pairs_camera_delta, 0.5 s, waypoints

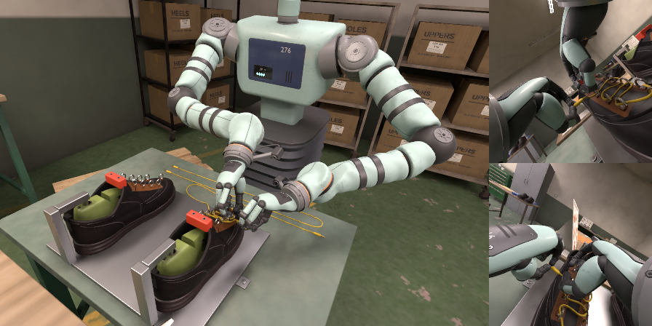R -26 108 548, 3 100 5, -48 6 -88, 6, tips 15 26 90, 15 53 92, 5 37 62. L -4 132 536, -65 76 0, 44 39 81, 0, tips 15 -32 90, 16 -43 91, 5 -38 52. Base. Camera 491, 6 -86 -50

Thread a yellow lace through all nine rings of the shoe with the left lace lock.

R: position x=+8 y=+11 z=+1 rotation rx=+3.9 ry=+0.3 rz=+4.8 grip=+1 thumb thumb_x=+0 thumb_y=-1 thumb_z=+1 index index_x=+0 index_y=+0 index_z=+0 middle middle_x=+0 middle_y=+0 middle_z=+1 | L: position x=-1 y=+0 z=+0 rotation rx=+0.1 ry=+0.1 rz=+0.2 thumb thumb_x=+1 thumb_y=-7 thumb_z=-3 index index_x=+2 index_y=+6 index_z=-4 middle middle_x=+0 middle_y=+0 middle_z=+0 | base forward=+0 left=+0 turn_left=+0.0
